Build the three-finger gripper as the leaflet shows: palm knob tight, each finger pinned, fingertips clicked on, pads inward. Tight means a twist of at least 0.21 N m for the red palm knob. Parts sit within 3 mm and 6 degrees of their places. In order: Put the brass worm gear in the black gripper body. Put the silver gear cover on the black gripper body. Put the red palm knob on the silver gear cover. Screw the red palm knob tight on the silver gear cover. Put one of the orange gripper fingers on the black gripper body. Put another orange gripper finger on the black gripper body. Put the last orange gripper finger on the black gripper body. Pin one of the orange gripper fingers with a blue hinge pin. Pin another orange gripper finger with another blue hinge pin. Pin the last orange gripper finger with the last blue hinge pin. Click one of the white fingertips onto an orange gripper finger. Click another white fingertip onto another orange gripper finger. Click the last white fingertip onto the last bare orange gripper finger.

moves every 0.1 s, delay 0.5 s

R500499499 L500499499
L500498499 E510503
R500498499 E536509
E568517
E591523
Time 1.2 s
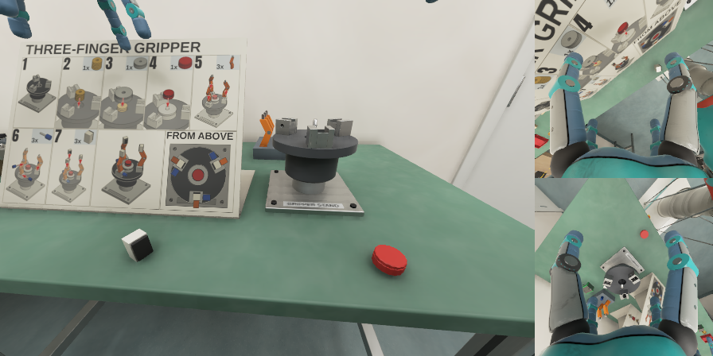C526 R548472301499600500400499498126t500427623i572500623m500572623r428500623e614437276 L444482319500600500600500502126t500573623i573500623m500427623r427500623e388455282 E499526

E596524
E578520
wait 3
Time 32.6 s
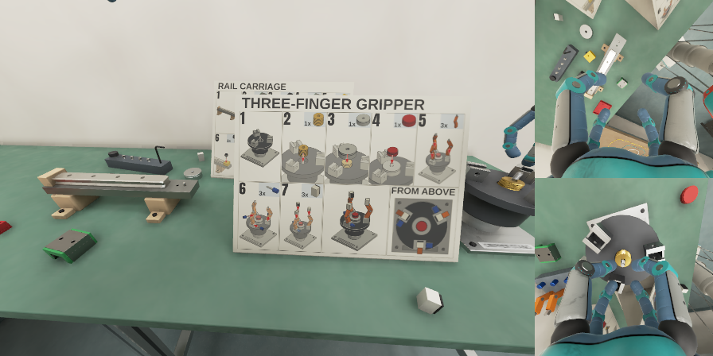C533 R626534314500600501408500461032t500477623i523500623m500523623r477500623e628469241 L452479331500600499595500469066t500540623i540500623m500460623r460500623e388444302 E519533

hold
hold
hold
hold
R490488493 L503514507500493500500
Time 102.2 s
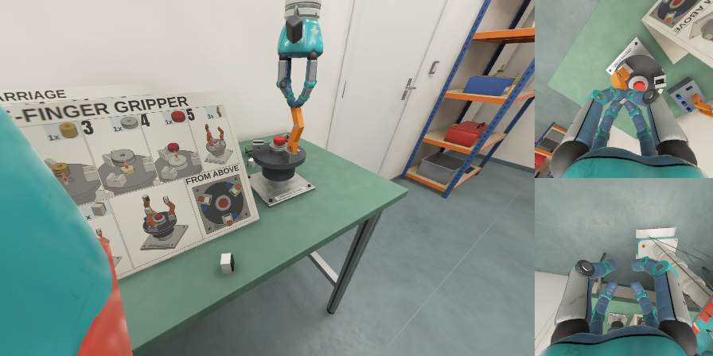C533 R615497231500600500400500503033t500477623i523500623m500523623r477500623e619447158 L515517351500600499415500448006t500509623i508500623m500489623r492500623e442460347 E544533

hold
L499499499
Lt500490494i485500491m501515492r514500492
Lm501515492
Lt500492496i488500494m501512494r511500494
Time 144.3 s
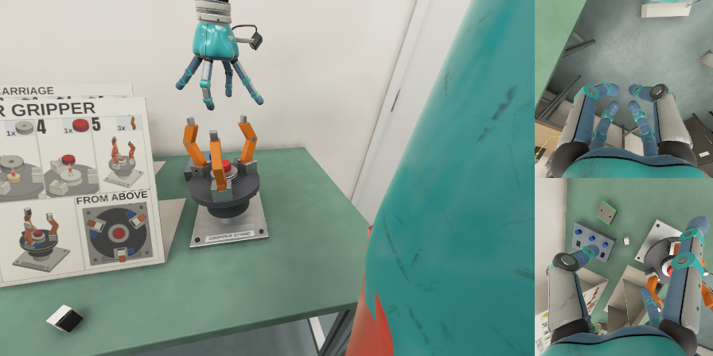C533 R472517359489599513477510403079t500450624i592500612m500543623r405500610e551456356 L367499204499600496599502512023t500518623i518500623m500482623r482500623e395451139 E447533

R489519520503509506500t500513499m500494499e490509500 Le500500500
R488518520503509506500t500514499m500496499
R488519520503510506500t500503499m500495498r499500499 L500498500
R489520519502510506500t500506497i502500498m500487495r501500500
R489519520502509506500t500504500i504500496m500499500r499500499
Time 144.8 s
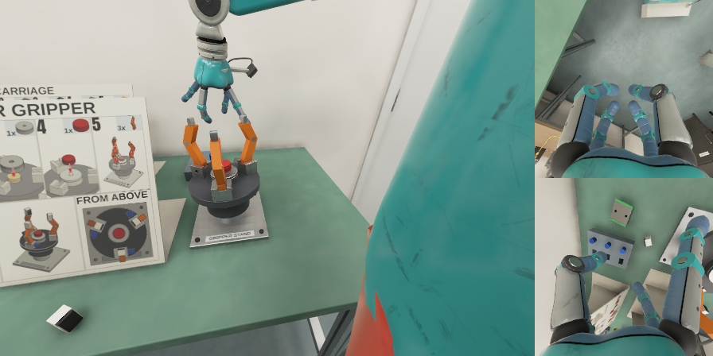C533 R466527369483597519461511409053t500461624i592500612m500527624r405500610e546463356 L367499204499600496599502512023t500518623i518500623m500482623r482500623e395451139 E447533

R489519520502509507500t500507499i503500497m500495498r499500499
R489519520502509507500t500499502i505500496m500506503r497500497 L501498499
R488518520502509507500t500499500m500501501r497500497
R488518519502508506500t500500501m500505502
R490516517502507506500
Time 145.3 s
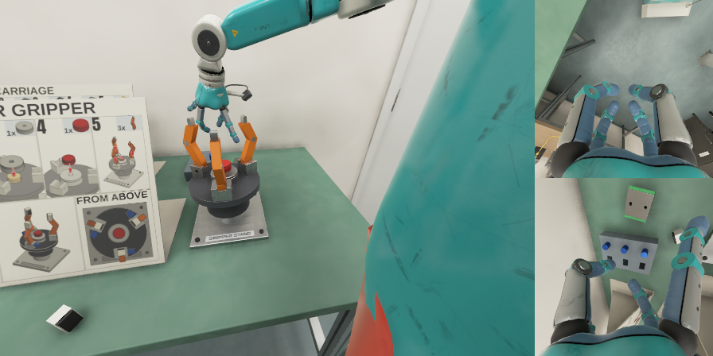C533 R458540382477593527442509419025t500477622i592500612m500515621r407500611e541469356 L367499204499600496599502512023t500518623i518500623m500482623r482500623e395451139 E447533

R492515515502507506500
R493512513501506505500
R494509510501505504500
R497504505
R499500501
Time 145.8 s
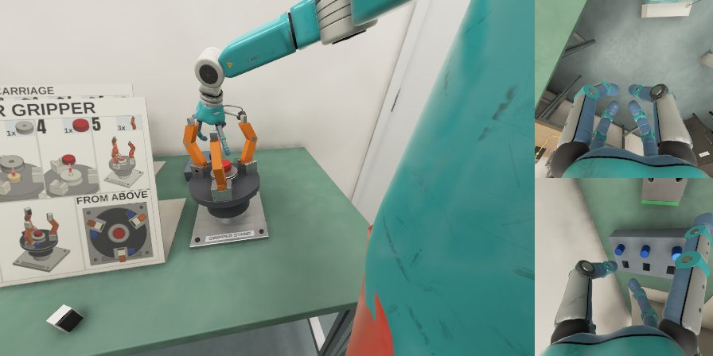C533 R451551393471590534429504429025t500479623i595500609m500518623r407500612e533479355 L367499204499600496599502512023t500518623i518500623m500482623r482500623e395451139 E447533

hold
hold
hold
hold
R501497500
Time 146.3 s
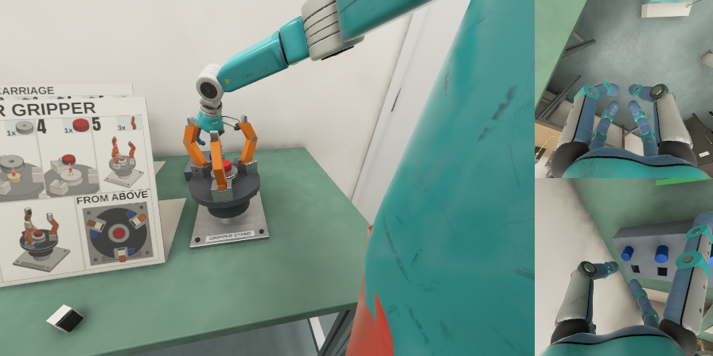C533 R448557398468587538423500436026t500481623i596500609m500520623r407500612e528485352 L367499204499600496599502512023t500518623i518500623m500482623r482500623e395451139 E447533

R501497501
hold
hold
R501498499
hold
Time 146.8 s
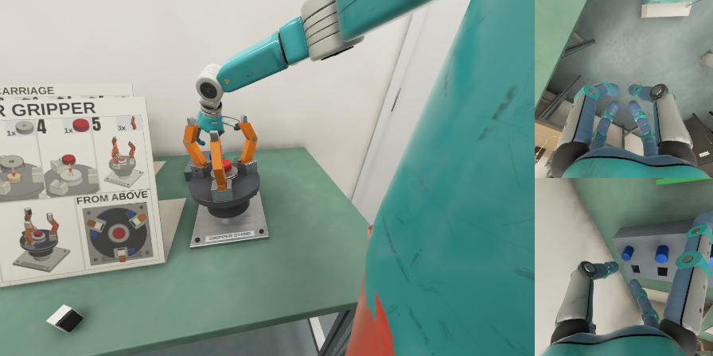C533 R448557398468587538423500436026t500481623i596500609m500520623r407500612e528485352 L367499204499600496599502512023t500518623i518500623m500482623r482500623e395451139 E447533

R503502500500501501500
R507508501499502501500
R508512502
R506512502499501501500
R503511500
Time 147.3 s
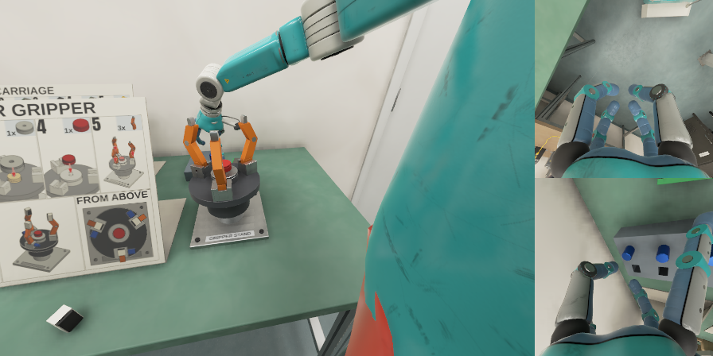C533 R448556398468587538423500436026t500481623i596500609m500520623r407500612e528485352 L367499204499600496599502512023t500518623i518500623m500482623r482500623e395451139 E447533

R501510499
R501507499
R501503500
R501499500
hold
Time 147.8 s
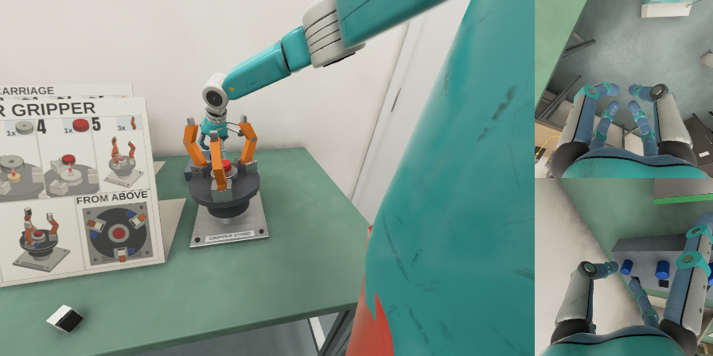C533 R450562399468587537422498438026t500481623i596500609m500520623r407500612e529488352 L367499204499600496599502512023t500518623i518500623m500482623r482500623e395451139 E447533

hold
Rt500505500m500495500
hold
Rt500505500
Rt500505500m500495500
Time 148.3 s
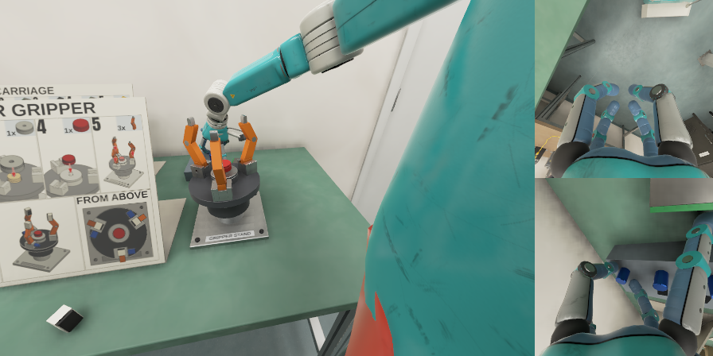C533 R451566399468587537422498438026t500481623i596500609m500520623r407500612e528490351 L367499204499600496599502512023t500518623i518500623m500482623r482500623e395451139 E447533

Rt500505500m500495500
Rt500505500m500495500
Rt500502499m500497498
Rt500506496i499500501m500490494r498500498
Rt500510493i496500503m500484490r501500501
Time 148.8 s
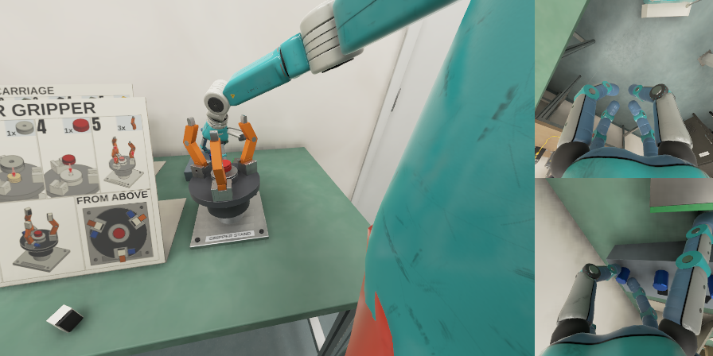C533 R451565399468587537422498438017t500485623i596500609m500516623r407500612e528490351 L367499204499600496599502512023t500518623i518500623m500482623r482500623e395451139 E447533

Rt500512493i493500506m500482490r504500503
R501495499t500512493r505500504
R501489500i495500504m500484491r505500503
R500484500t500509495i495500504m500487493r505500503
R500483500t500505498i495500503m500493497
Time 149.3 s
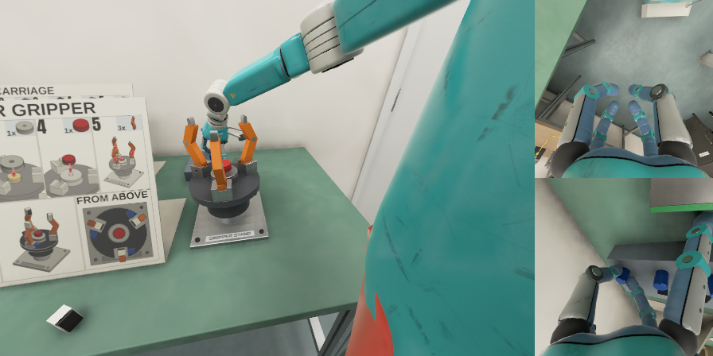C533 R451565399468587537422498438011t500488623i596500609m500513623r407500612e529490351 L367499204499600496599502512023t500518623i518500623m500482623r482500623e395451139 E447533

R501481500i497500502m500494497r505500503
R502478500r505500503
R501481499
R501490499
hold
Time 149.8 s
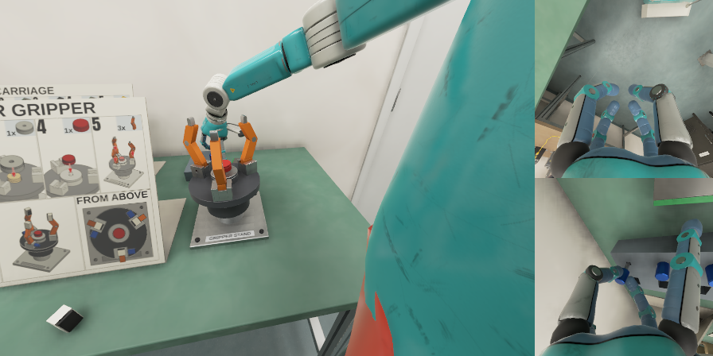C533 R450561399468587537422498438008t500489622i588500616m500511622r415500617e529488352 L367499204499600496599502512023t500518623i518500623m500482623r482500623e395451139 E447533

hold
hold
hold
R501496499 L501496499
R500490500e501496499 L501490500e498499500
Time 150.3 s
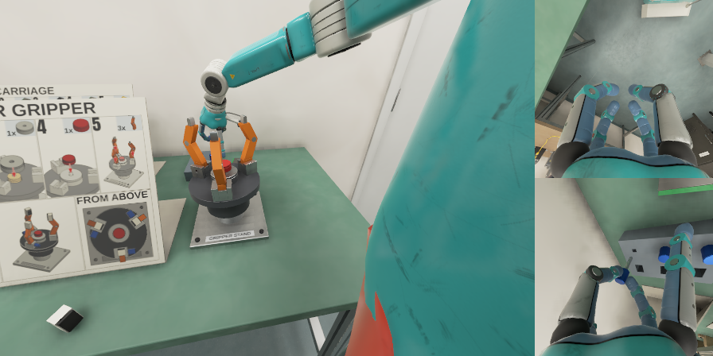C533 R451554399468587537422498438009t500489623i583500619m500512623r420500620e532484353 L367499204499600496599502512023t500518623i518500623m500482623r482500623e395451139 E447533

R500481500e502492498 L501482500e497496500
R501475499e503488498 L501476499e497490500
R501471499e503486499 L501472498e498487501
R501471499e503486499 L501472499e498486502
R501475500e502486499 L501475500e498485501
R500478500e501486498 L501477500e499485501
R500479500e501488498 L501479499e499487501
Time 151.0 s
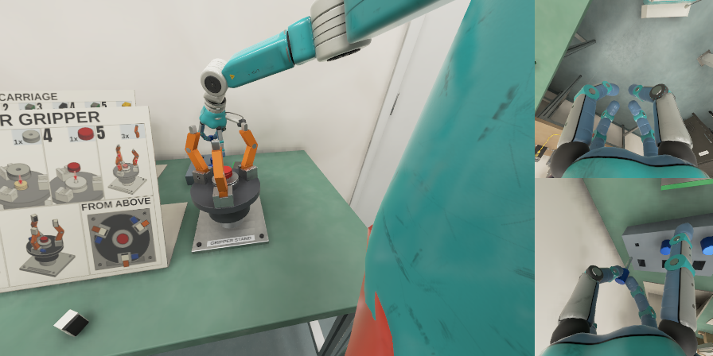C533 R451554400468587537422498438009t500489623i583500619m500512622r420500620e532485353 L367499204499600496599502512023t500518623i518500623m500482623r482500623e395454139 E447533

R501482499e500492497 L501483499e499490501
Re500497496 L501490499e499495500
R501496499
hold
hold
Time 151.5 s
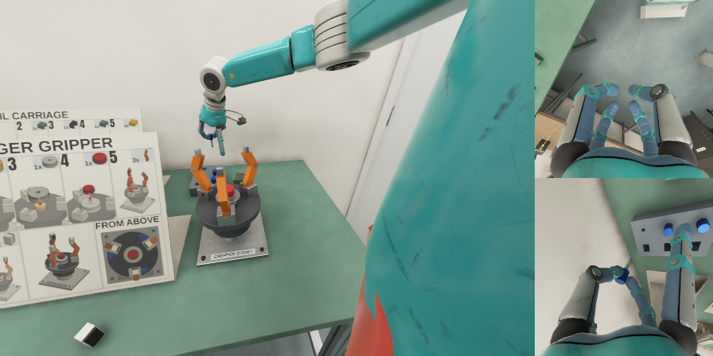C533 R451553400468587537422498437009t500489623i583500619m500512622r420500620e534491352 L367497204499600496599502512023t500518623i518500623m500482623r482500623e394459140 E447533

hold
hold
Re499495502
Re498486504
R501498500e497483504
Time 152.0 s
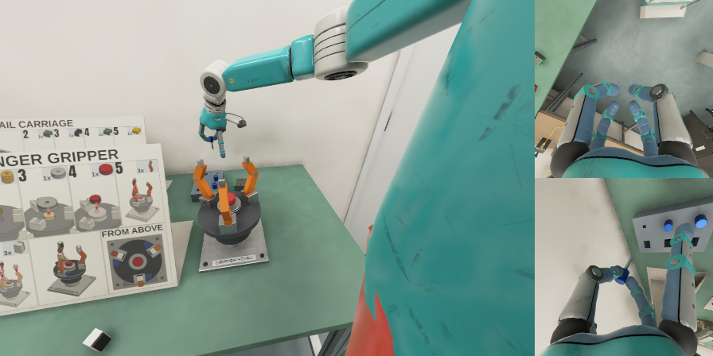C533 R451554400468587537422498438009t500489623i583500619m500512622r420500620e534493351 L367499204499600496599502512023t500518623i518500623m500482623r482500623e393461140 E447533

Re495482504
Re495483503
Re496483502
Re493483502
R501498499e493483501
Re494483500
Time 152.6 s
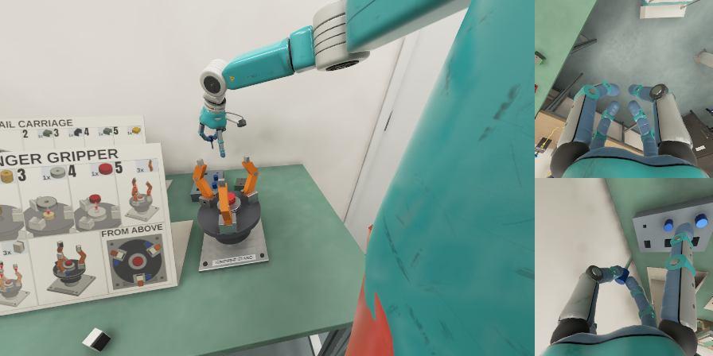C533 R451554400468587537422498438009t500489623i583500619m500512622r420500620e533489352 L367499204499600496599502512023t500518623i518500623m500482623r482500623e393461140 E447533

Re491484500
R502498500e493485499
hold
hold
hold
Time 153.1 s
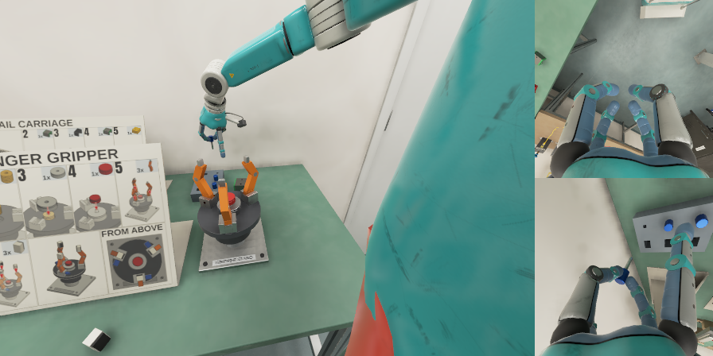C533 R451554399468587537422498437009t500489623i584500618m500512622r420500620e530480353 L367499204499600496599502512023t500518623i518500623m500482623r482500623e393461140 E447533

hold
R506500485495501493500m500494497r501500500
R513504471489502485500t500503499m500495498
R516505462485502481500t500500503i513500490m500502504r483500488
R517507458484502478500m500502504
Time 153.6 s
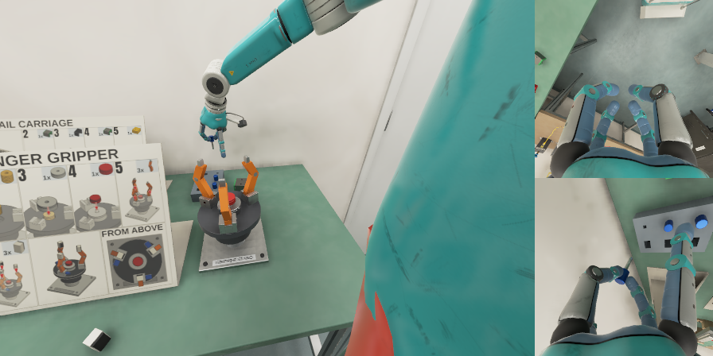C533 R451554400468587537422498437009t500489623i584500618m500512622r420500620e527474353 L367499204499600496599502512023t500518623i518500623m500482623r482500623e393461140 E447533

R518507457483502477500t500501502m500500503
R519507456483502477500t500504500m500496501
R519505456483503477500t500503499m500497499
R519505456483503477500t500508495i499500501m500489493r501500501
R519503456484502477500t500514492i496500504m500481487r505500504
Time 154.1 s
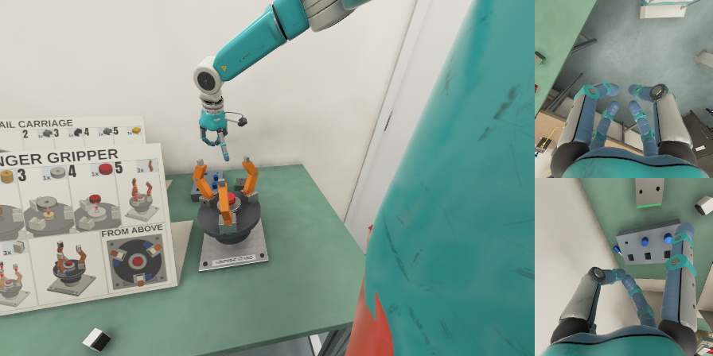C533 R455557389485595525421504439000t500494621i585500617m500505620r418500619e525473353 L367499204499600496599502512023t500518623i518500623m500482623r482500623e393461140 E447533

R518501457484502478500t500515491i493500506m500479486
R516497463486502481500m500480487r505500504
R513494471489502485500i494500504r505500504
R508495484494501491500i495500504r505500504
Ri496500503r506500504
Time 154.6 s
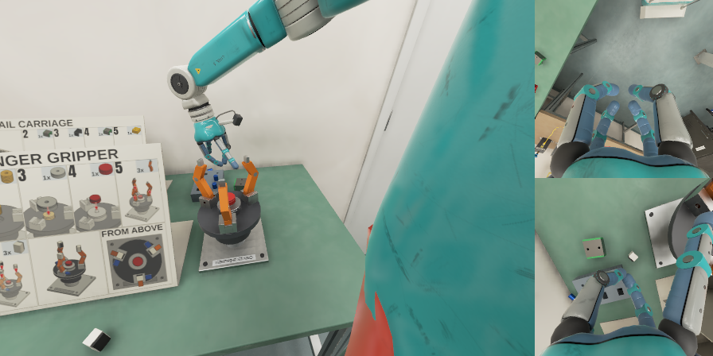C533 R466561365527596494423518438000t500496623i596500609m500506623r404500609e514477348 L367499204499600496599502512023t500518623i518500623m500482623r482500623e393461140 E447533

R501498499i494500504r506500504
Ri497500502r505500503
R498498500501500501500t500513492i499500500m500480487r504500502
R486498505504498509500t500506495i504500497m500488491r499500499
R472499511507495517500t500493499i508500494m500503497r491500494
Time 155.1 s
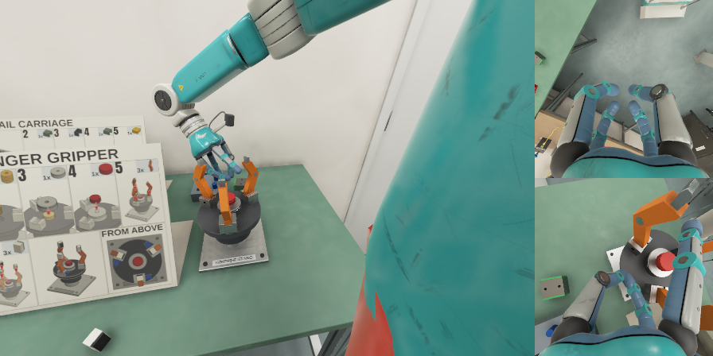C533 R474560347554580474429527435000t500497623i587500616m500505623r411500615e507483343 L367499204499600496599502512023t500518623i518500623m500482623r482500623e393461140 E447533

R465500517510494523500t500485501i512500491m500513500r489500492
R464503522511493525500t500485501m500515501r489500492
R469507528512493525500r493500494
R474512532513492525500
R483516536514492525500i501500499
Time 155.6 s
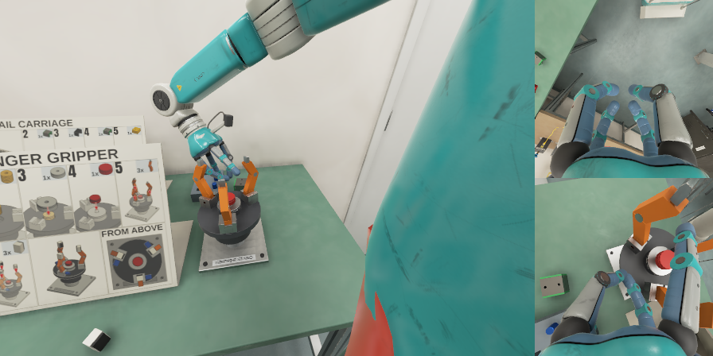C533 R472560348551583476428525435000t500497623i584500618m500505623r418500619e507483343 L367499204499600496599502512023t500518623i518500623m500482623r482500623e393461140 E447533

R492518539515492525500r498500498
R500520541515493524500r498500498
R506521539515493523500
R509520534514493520500
R510516527512495517500r498500498
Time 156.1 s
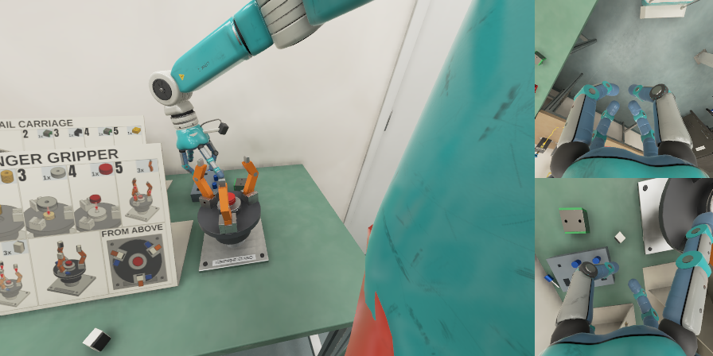C533 R454564360516599496429509430023t500481623i596500609m500518623r405500609e511480345 L367499204499600496599502512023t500518623i518500623m500482623r482500623e393461140 E447533

R507508515507497510500
Rr498500498
hold
Rr498500498
Rr498500498
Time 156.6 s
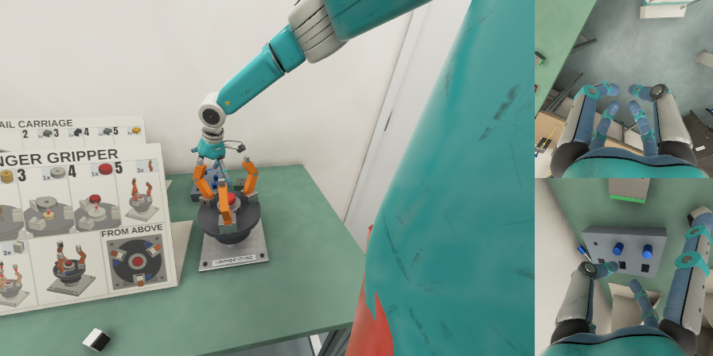C533 R451576383468592524438499421026t500481623i595500609m500520623r407500611e525485351 L367499204499600496599502512023t500518623i518500623m500482623r482500623e393461140 E447533

Rr498500498
R501499499r498500498
hold
hold
Rr496500497
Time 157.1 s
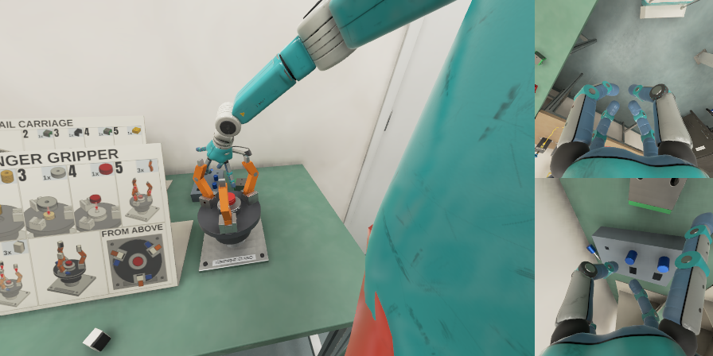C533 R452578387460587529441499420026t500481623i595500609m500520623r408500612e528487352 L367499204499600496599502512023t500518623i518500623m500482623r482500623e394461140 E447533

hold
hold
R501505500r497500497
R501512500r497500497
R501513500r497500497
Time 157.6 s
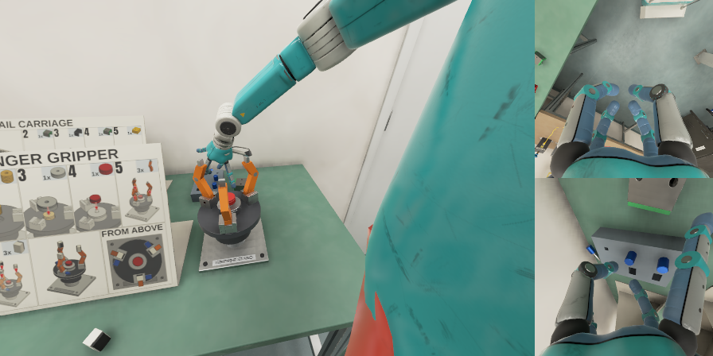C533 R452578387460587529441499420026t500481623i595500609m500520623r410500614e528488351 L367499204499600496599502512023t500518623i518500623m500482623r482500623e393461140 E447533

R500510500r498500498
R500509500
R501508500
R501504499r496500496
R501500500501499500500
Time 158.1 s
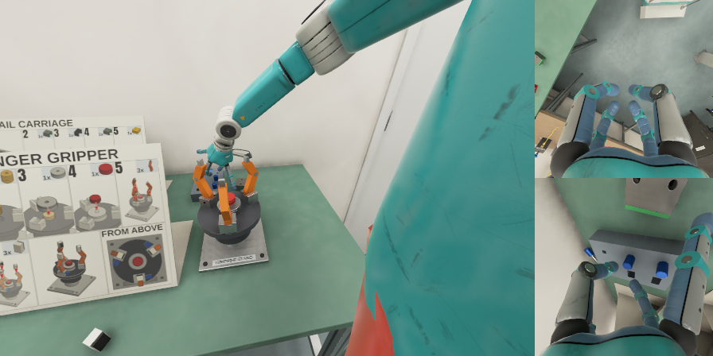C533 R452581387460587528440499420026t500481623i595500609m500520623r407500612e527490351 L367499204499600496599502512023t500518623i518500623m500482623r482500623e393461140 E447533

hold
hold
R500498500t500505500m500496500
hold
R500498500t500506500m500495500
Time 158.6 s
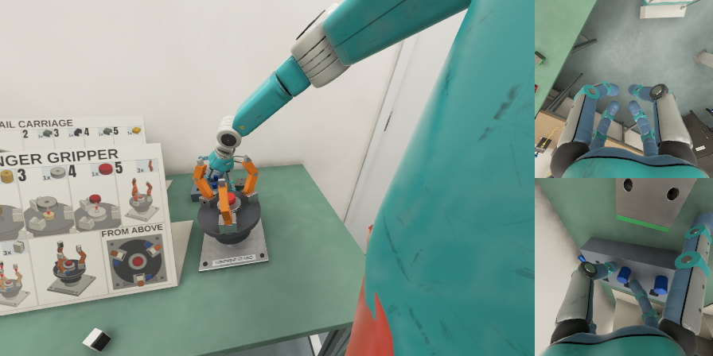C533 R452587387460587528440499420026t500481623i595500609m500520623r408500613e526494349 L367499204499600496599502512023t500518623i518500623m500482623r482500623e393461140 E447533

Rt500506500m500495500
Rt500505500m500495500
Rt500506500m500495500
Rt500503498m500496498
R500497499t500507495i499500501m500490494r498500498
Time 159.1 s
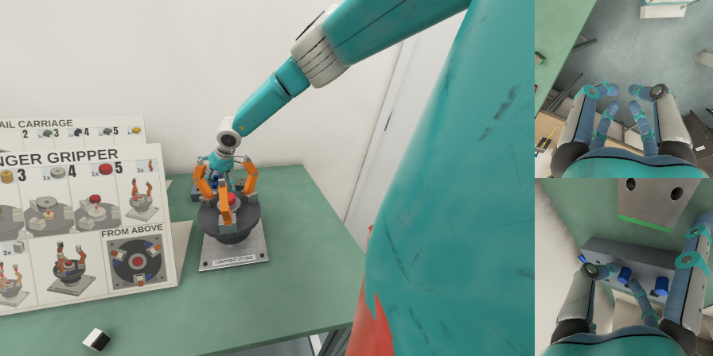C533 R452587388460587529441499419021t500484623i595500609m500518623r408500612e525495348 L367499204499600496599502512023t500518623i518500623m500482623r482500623e393461140 E447533

R500492499t500510493i496500503m500485491r501500501e500493502
R501488500i494500505m500485491r503500503e501489504
R501490500i494500505r504500503
Ri495500504r504500503
Rt500510495i495500504m500486493r504500503
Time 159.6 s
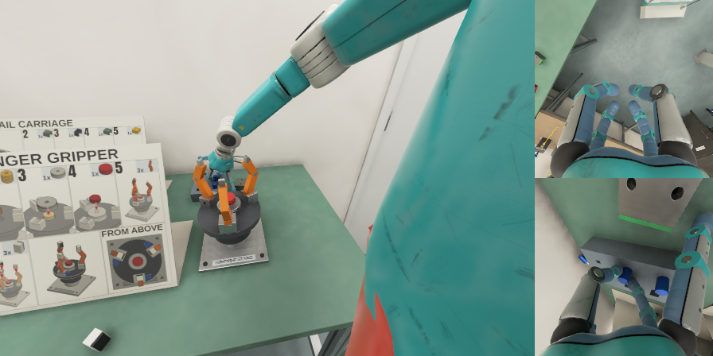C533 R452587388460587529441499419013t500489624i595500609m500515624r408500612e525495349 L367499204499600496599502512023t500518623i518500623m500482623r482500623e393461140 E447533

hold
hold
R501497499
R501496499
R501495500
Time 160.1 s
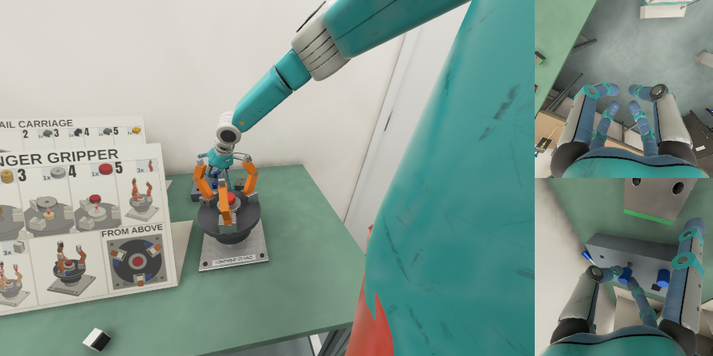C533 R452584388460587529441500419011t500489623i589500615m500513622r412500615e526492350 L367499204499600496599502512023t500518623i518500623m500482623r482500623e393461140 E447533

R500495500
hold
R501496499
R501495499
R501495500
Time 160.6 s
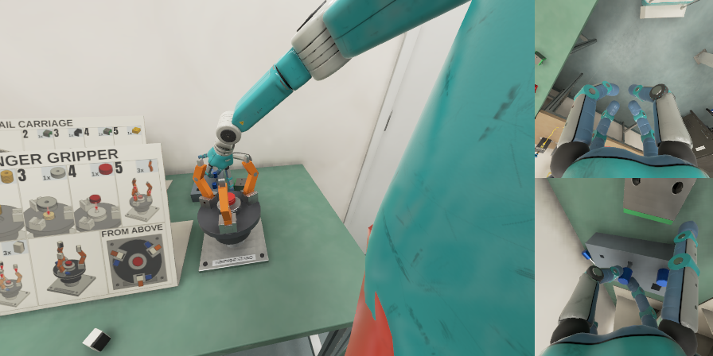C533 R452583388460587529441499419011t500489623i586500617m500513623r415500618e526491350 L367499204499600496599502512023t500518623i518500623m500482623r482500623e393461140 E447533

R501496500
R501496499
hold
hold
hold
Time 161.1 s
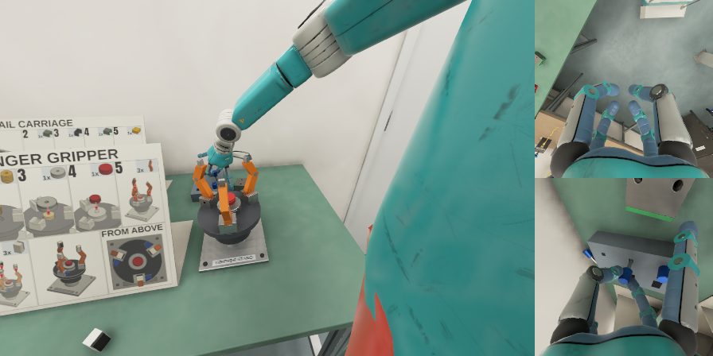C533 R452582388460587529441500419011t500489623i586500617m500513623r415500618e526490350 L367499204499600496599502512023t500518623i518500623m500482623r482500623e393461140 E447533

R500503500
R500508500
R501511499
R501510499
hold
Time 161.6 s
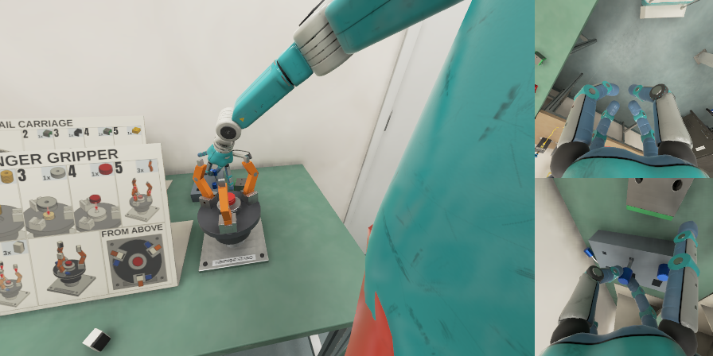C533 R452581388460587529441500419011t500489623i586500617m500513623r415500618e527490350 L367499204499600496599502512023t500518623i518500623m500482623r482500623e393461140 E447533

R501500499
hold
hold
Rt500505498m500492497
Rt500501500m500499500
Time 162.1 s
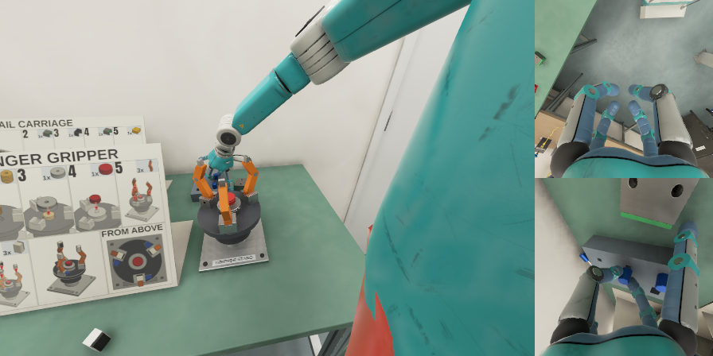C533 R452586388460587529441499419011t500489623i586500617m500513623r415500618e525494349 L367499204499600496599502512023t500518623i518500623m500482623r482500623e393461140 E447533

Rt500499500m500501500
Rt500497499m500503499
Rt500496499m500504499
hold
Rt500496500i502500499m500501500r498500499
